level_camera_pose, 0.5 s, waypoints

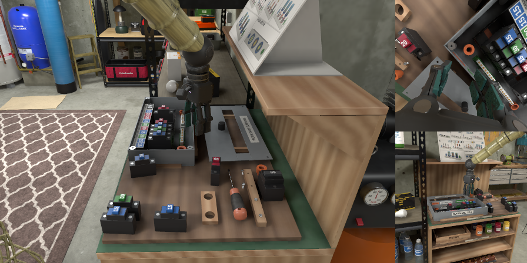R 2 435 791, 0 100 0, -56 0 83, 52. Camera 558, 0 50 86, 100 -1 0
R501609448500600500444500583052

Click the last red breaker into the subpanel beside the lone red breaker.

R509610419500600499501501600052
